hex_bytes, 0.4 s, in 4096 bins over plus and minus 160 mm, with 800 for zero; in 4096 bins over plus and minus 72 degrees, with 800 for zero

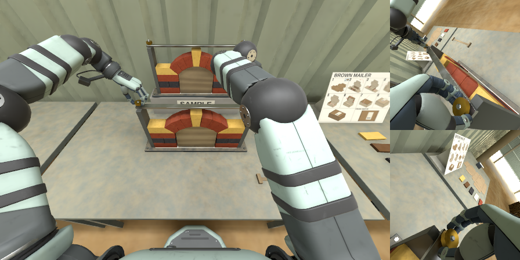R 238 314 429, -1 100 -1, 100 1 3, 27, tips 10 18 104, 20 58 105, 6 58 105, -8 37 46. L -228 313 428, 1 100 1, -100 1 5, 27, tips 13 -21 104, 20 -60 106, 4 -60 105, -8 -36 48. Base. Head 0 48. Camera 603, 0 75 67, 100 0 0

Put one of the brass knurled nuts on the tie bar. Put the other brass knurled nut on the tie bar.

7E080D7F67FC7F66218268147C080380084E8007F483F8018007E88548127FC7FC7F680463585180284D8018017C87F380A79A80480080F843800800800800800
